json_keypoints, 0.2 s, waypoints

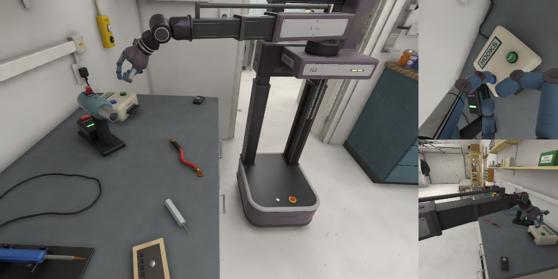R 216 -866 159, -7 -71 -70, 9 69 -72, 10, tips 0 0 147, 17 10 108, -16 9 108. Camera 1008 -557 434, -80 5 -59, 4 100 2
{"arm": {"points": [224.7, -779.8, 243.1, 214.8, -875.7, 170.1, 217.5, -855.3, 148.9], "thumb": [0.0, -0.3, 146.8], "index": [16.6, 9.7, 108.0], "middle": [-16.2, 9.3, 108.0]}}

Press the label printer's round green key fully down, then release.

{"arm": {"points": [211.7, -792.6, 244.0, 201.0, -888.2, 170.7, 203.6, -868.1, 150.0], "index": [16.7, 9.8, 107.9], "middle": [-16.4, 9.1, 108.9]}}
